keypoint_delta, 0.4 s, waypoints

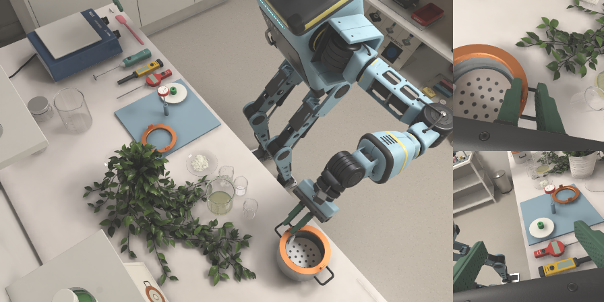R -258 865 1133, 51 44 -74, -84 8 -53, 110. L 209 1014 425, -58 69 -44, -61 -1 79, 18. Camera 2022, 3 84 54, 100 -4 0

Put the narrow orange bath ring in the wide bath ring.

R500500500 L467465535
